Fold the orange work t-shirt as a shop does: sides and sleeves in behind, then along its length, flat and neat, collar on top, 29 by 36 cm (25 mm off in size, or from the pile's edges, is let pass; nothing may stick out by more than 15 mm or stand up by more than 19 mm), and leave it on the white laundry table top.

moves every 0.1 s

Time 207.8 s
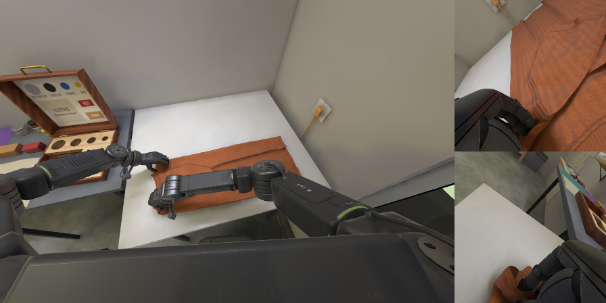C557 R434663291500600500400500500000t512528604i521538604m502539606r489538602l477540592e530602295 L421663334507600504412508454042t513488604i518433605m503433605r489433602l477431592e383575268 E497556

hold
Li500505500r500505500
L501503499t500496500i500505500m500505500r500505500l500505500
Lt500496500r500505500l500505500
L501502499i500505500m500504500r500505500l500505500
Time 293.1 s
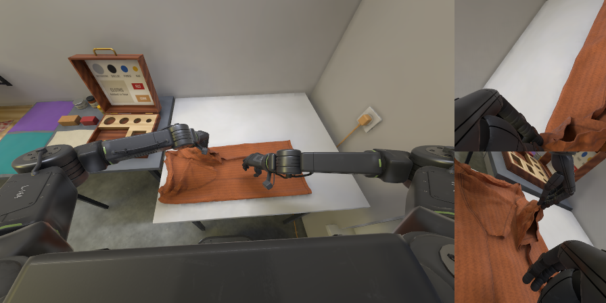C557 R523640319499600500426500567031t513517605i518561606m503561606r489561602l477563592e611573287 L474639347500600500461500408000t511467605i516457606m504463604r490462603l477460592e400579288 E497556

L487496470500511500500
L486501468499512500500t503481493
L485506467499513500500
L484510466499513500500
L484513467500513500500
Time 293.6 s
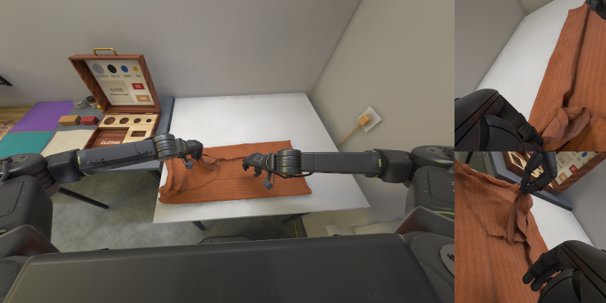C557 R523640319499600500426500567031t513517605i518561606m503561606r489561602l477563592e611573287 L468640333500600500445500416000t511467605i516457606m503463605r490462603l477460592e391576279 E497556

L484515469500512500500
L485516471501512499500
R500500499 L486517474502511498500
L487519477502509497500
L489520479503508496500
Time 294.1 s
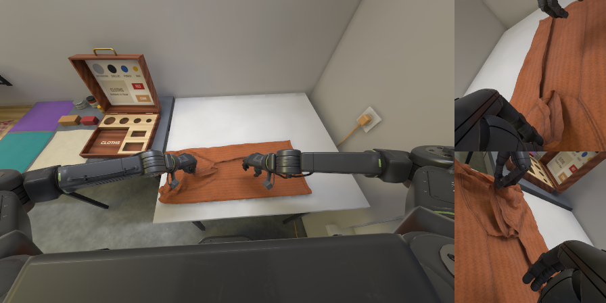C557 R523640320500600500426500567031t513517605i518561606m503561606r489561602l477563592e611573287 L462647322502600502432502427000t511467605i516457606m503463605r490462603l477460592e384576270 E497556

L490521482503507496500
L491520484503507497500
L492519487503506497500
L494516489502505498500
L496511493
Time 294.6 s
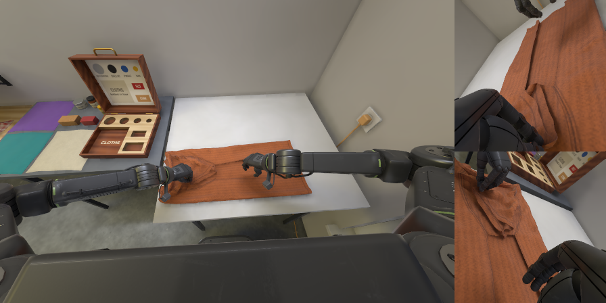C557 R523640320500600500426500567031t513517605i518561606m503561606r489561602l477563592e611573287 L458655316507600506425509434000t511467605i516457606m503463605r490462603l477460592e382578264 E497556

hold
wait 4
L501499499
hold
L502500499
L501500499
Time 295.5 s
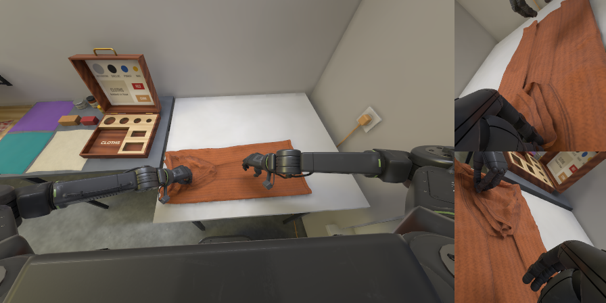C557 R523640320500600500426500567031t513517605i518561606m503561606r489561602l477563592e611573287 L458657315507600506424509435000t511467605i516457606m503463605r490462603l477460592e382578264 E497556

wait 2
Lt503484494i500509497m500500499r499498500l499498500
L499500498501500499500t502497498i501498500m500491501r499493500l498492501
L498501497t501510499i501487501m499481501r499481500l499483501
L498501496t501515500i501486500m500479501r499480500l501478500
L498501496t501516500i500483500m501488500r500485500l502485499
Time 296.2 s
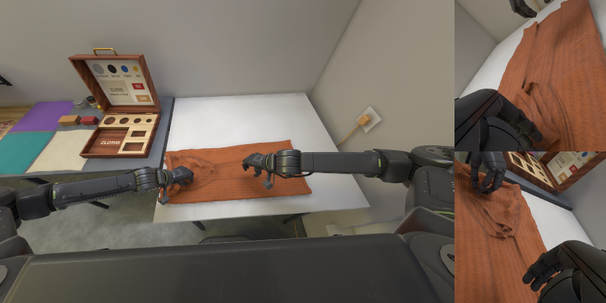C557 R523640320500600500426500567031t513517605i518561606m503561606r489561602l477563592e611573287 L458657314508599506425510435013t512474605i517449607m502448606r489447603l475445593e382578263 E497556

L498501496t500509500i500490499m501491500r501492500
L498501497i500495499
L498501497l500499500
hold
hold
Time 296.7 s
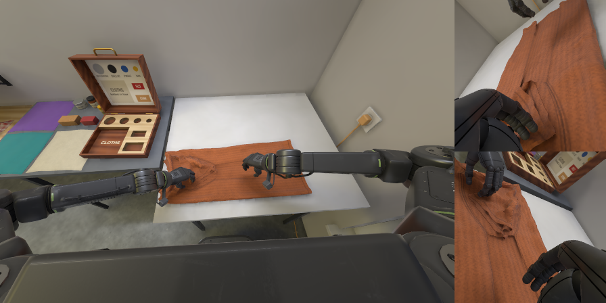C557 R523640320500600500426500567031t513517605i518561606m503561606r489561602l477563592e611573287 L457658313508599506425510435032t512483605i518439605m503439606r489439603l477437592e381578262 E497556

L500499499
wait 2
L500492498500500501500
L499485497499500502500
L497477497498500503500e496483504
L496472497497500504500
